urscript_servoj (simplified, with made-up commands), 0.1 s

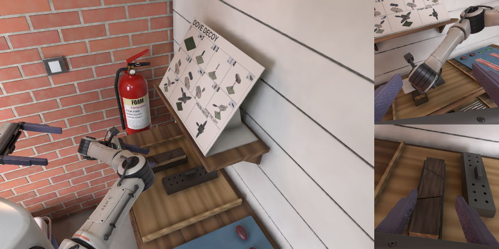R joints 89 4 -108 75 -134 100 121, 619 -138 92, 56 -60 -58, -73 -68 0, 70. L joints 16 36 6 136 -86 67 -23, 397 89 296, 37 -91 -17, -93 -37 -4, 128. Torso joints 361. Camera -29 -520 901, 72 24 -64, 33 -94 2
right: servoj([1.5532, 0.0753, -1.8936, 1.3120, -2.3320, 1.7494, 2.1099])
right: rq_move(116)
left: servoj([0.2719, 0.6298, 0.1037, 2.3743, -1.4926, 1.1766, -0.4000])
left: rq_move(0)
set_torso([0.361])

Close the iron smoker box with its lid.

right: servoj([1.5764, 0.2059, -1.8923, 1.4112, -2.3312, 1.7239, 2.0938])
right: rq_move(175)
